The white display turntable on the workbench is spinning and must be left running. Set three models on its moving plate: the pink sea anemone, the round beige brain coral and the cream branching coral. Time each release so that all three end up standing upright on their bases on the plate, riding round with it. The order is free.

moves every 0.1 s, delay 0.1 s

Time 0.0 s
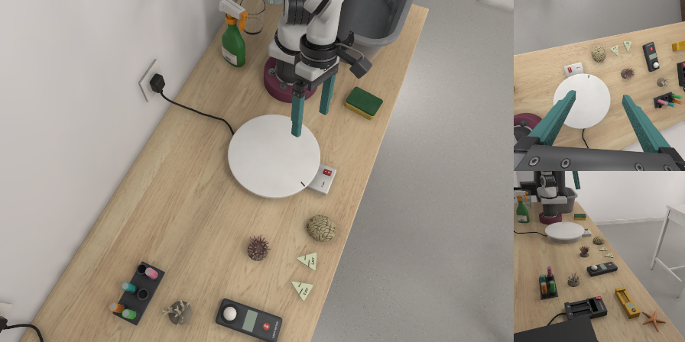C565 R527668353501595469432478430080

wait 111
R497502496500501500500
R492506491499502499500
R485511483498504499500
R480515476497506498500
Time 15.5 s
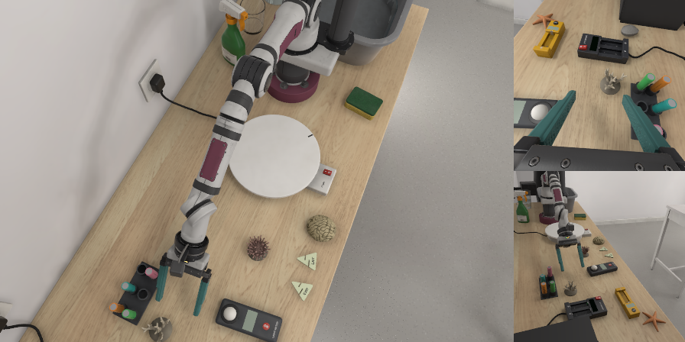C565 R457726270477571434406500533080

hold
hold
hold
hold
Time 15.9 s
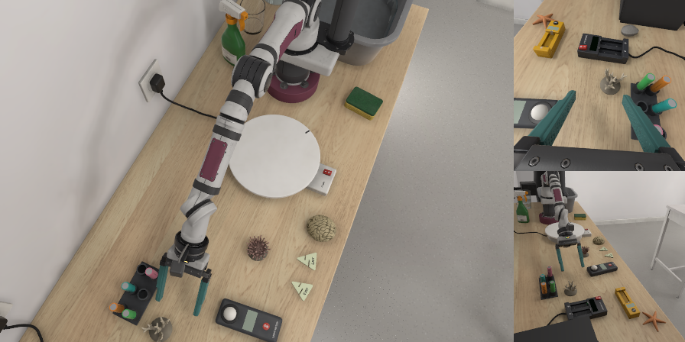C565 R457726270477571434406500533080

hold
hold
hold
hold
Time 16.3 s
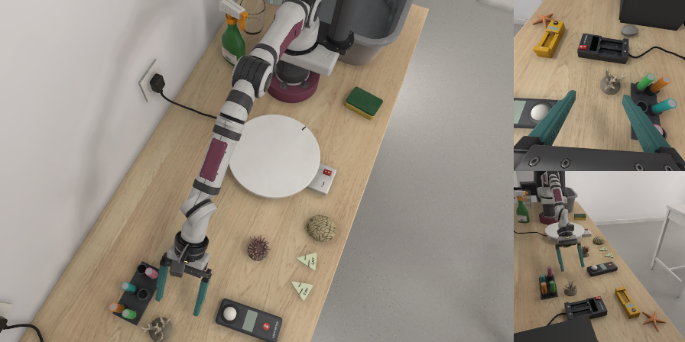C565 R457726270477571434406500533080

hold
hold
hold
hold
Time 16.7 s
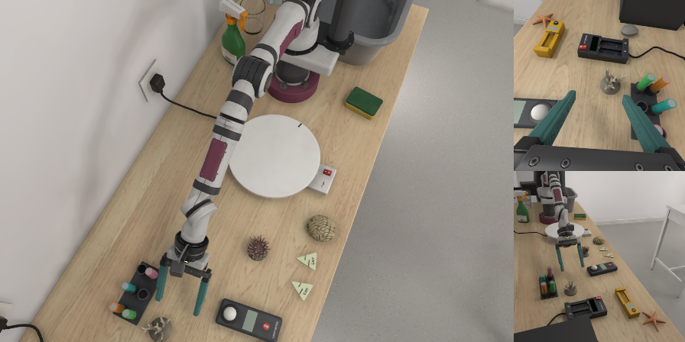C565 R457726270477571434406500533080

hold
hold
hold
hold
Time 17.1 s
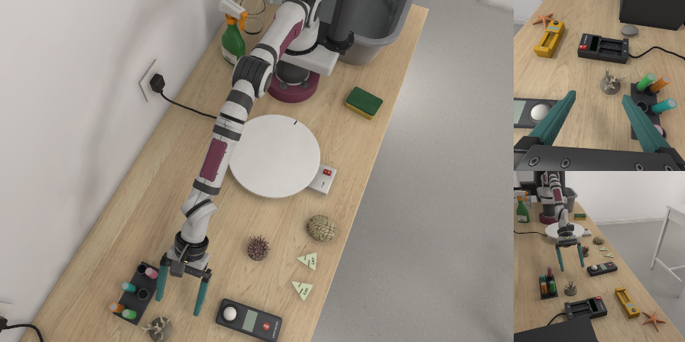C565 R457726270477571434406500533080

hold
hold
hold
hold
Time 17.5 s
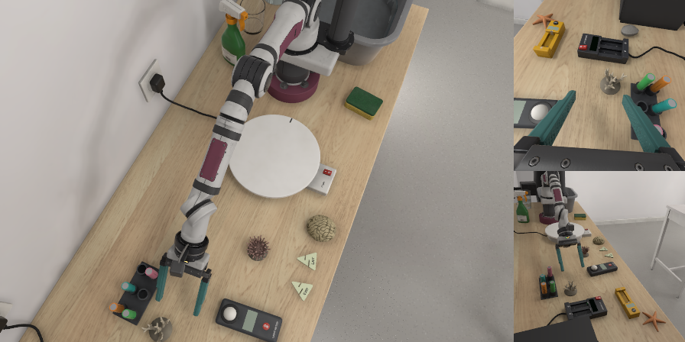C565 R457726270477571434406500533080

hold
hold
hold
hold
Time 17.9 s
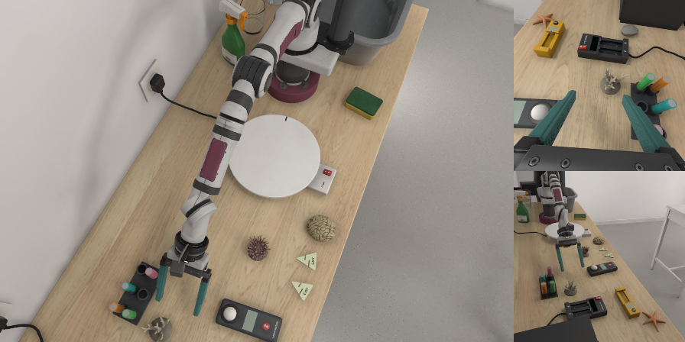C565 R457726270477571434406500533080

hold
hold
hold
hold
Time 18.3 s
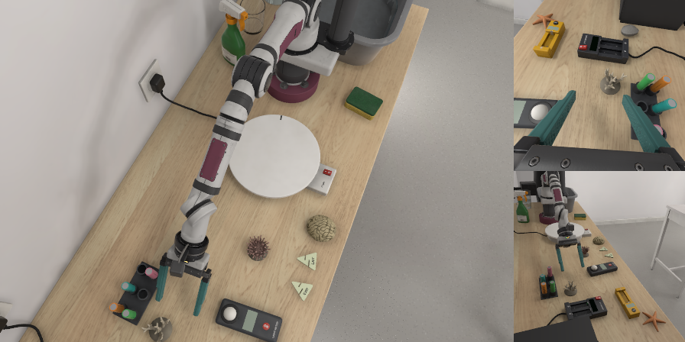C565 R457726270477571434406500533080

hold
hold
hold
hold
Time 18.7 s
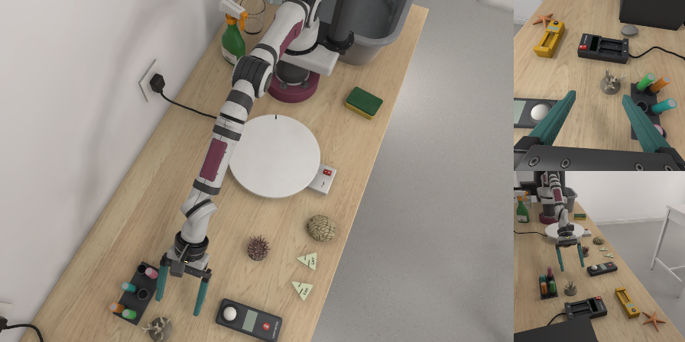C565 R457726270477571434406500533080

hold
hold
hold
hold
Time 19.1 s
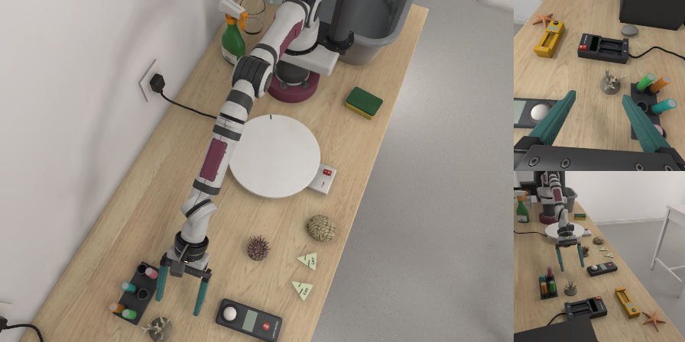C565 R457726270477571434406500533080

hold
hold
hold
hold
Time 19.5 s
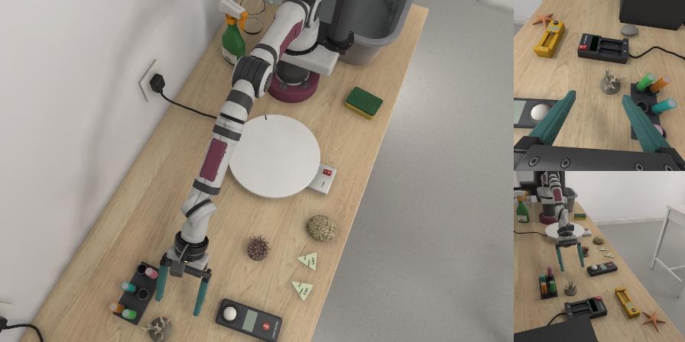C565 R457726270477571434406500533080

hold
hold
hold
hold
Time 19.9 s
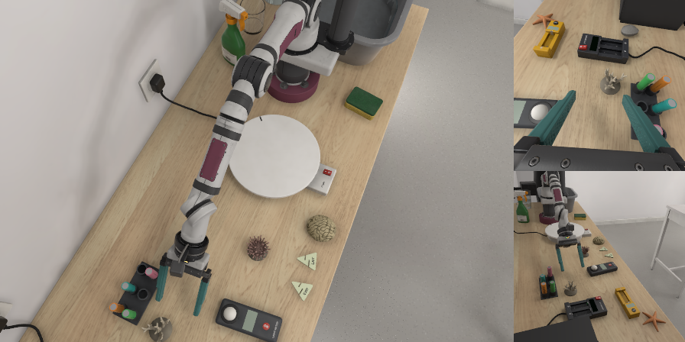C565 R457726270477571434406500533080

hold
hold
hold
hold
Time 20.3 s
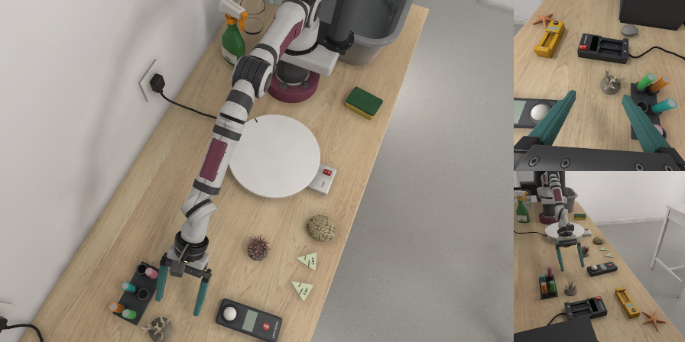C565 R457726270477571434406500533080

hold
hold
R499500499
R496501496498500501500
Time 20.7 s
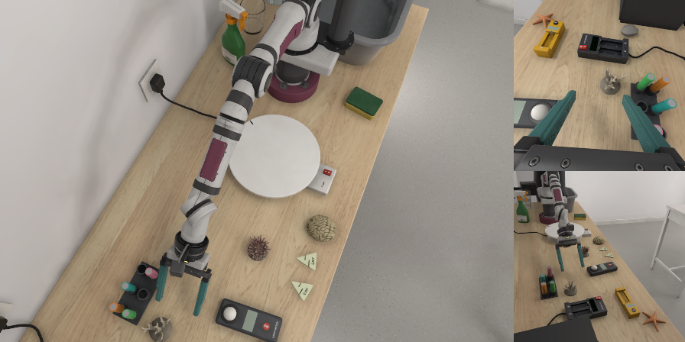C565 R457726270477571434406500533080

R492502493495501502500
R487505488490501504500
R483508484487501505500
R482513484489502505500
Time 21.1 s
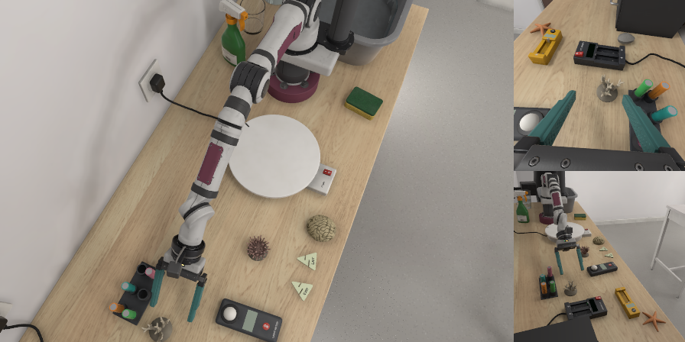C565 R453728266474563427406500534080

R485516485492502503500
R491515488
R496511493498500501500
hold
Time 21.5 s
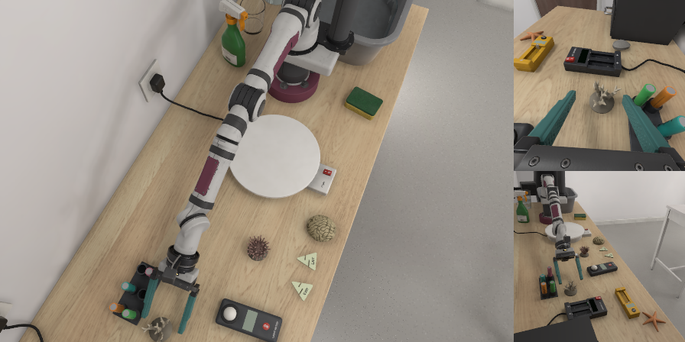C565 R448734260470555422407500536080

R499502499
hold
R500500500500500500497
hold
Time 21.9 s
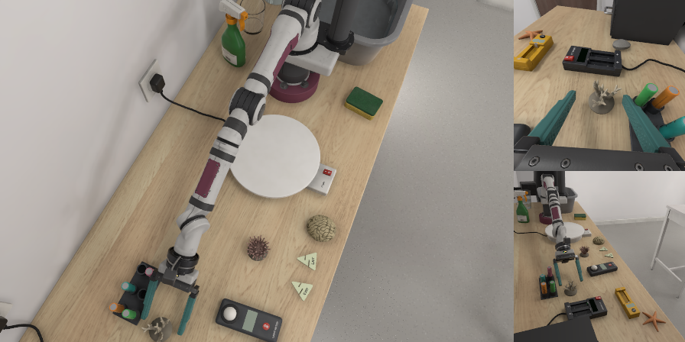C565 R447735260470555422407500536080

R500500500500500500497
hold
R500500500500500500497
hold
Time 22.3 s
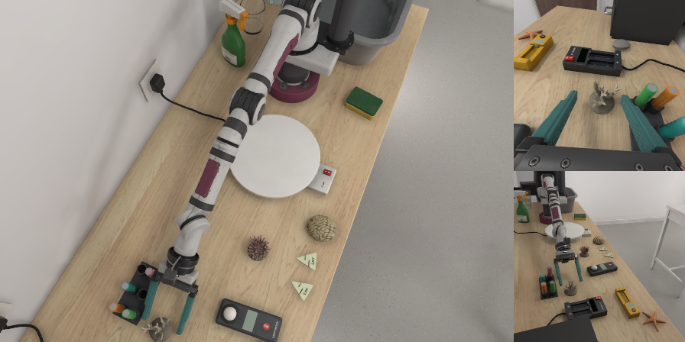C565 R447735260470555422407500536072

R500500500500500500497
hold
R500500500500500500497
hold
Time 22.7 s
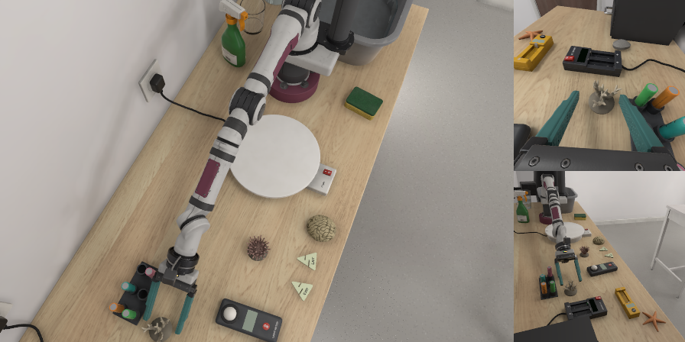C565 R447735260470555422407500536066

R500500500500500500497
hold
R500500500500500500497
hold
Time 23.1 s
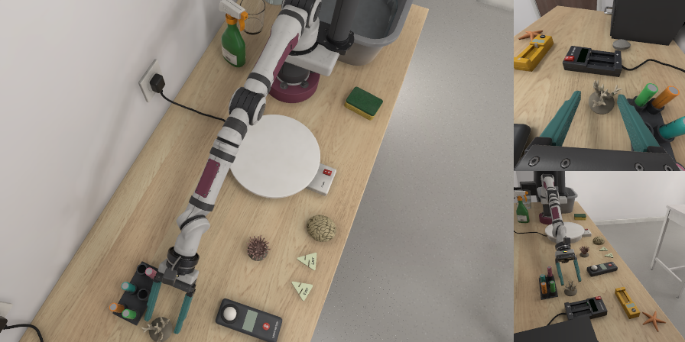C565 R447735260470555422407500536060

R500500500500500500497
hold
R500500500500500500497
hold
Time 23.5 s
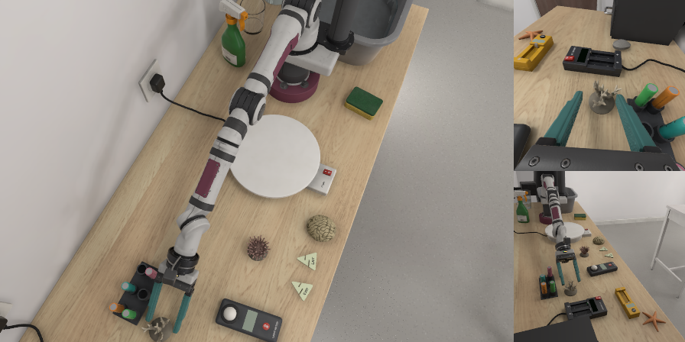C565 R447735260470555422407500536054

R500500500500500500497
hold
R500500500500500500497
hold
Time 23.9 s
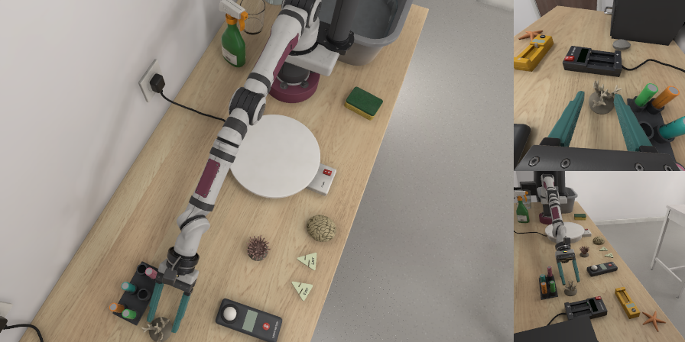C565 R447735260470555422407500536048

R500500500500500500497
hold
R500500500500500500497
hold
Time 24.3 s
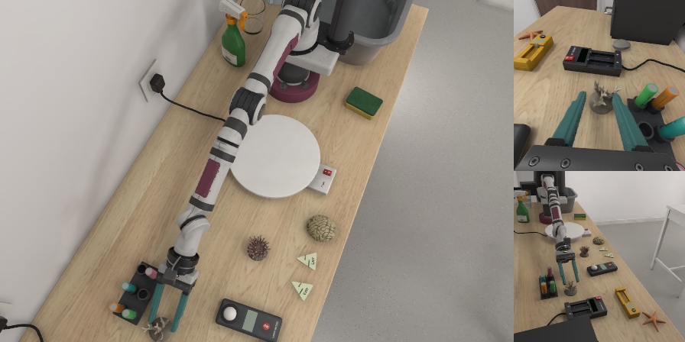C565 R447735260470555422407500536042

R500500500500500500497
hold
R500500500500500500497
hold
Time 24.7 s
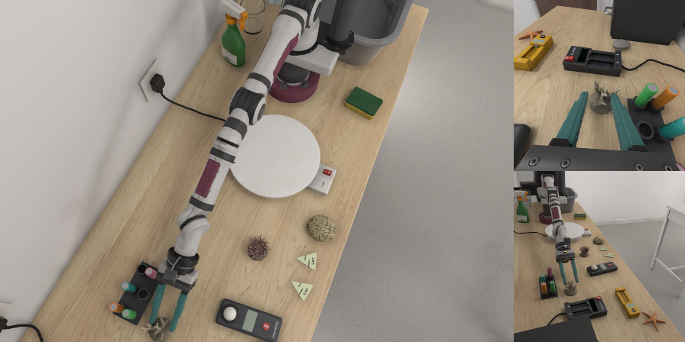C565 R447735260470555422407500536036

R500500500500500500497
hold
R500500500500500500497
hold
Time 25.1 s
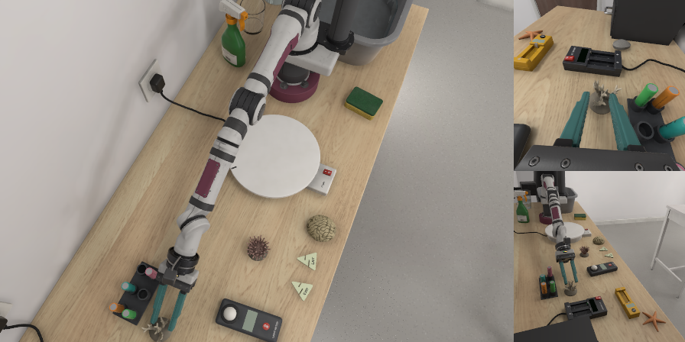C565 R447735260470555422407500536030

R500500500500500500497
hold
R500500500500500500497
hold
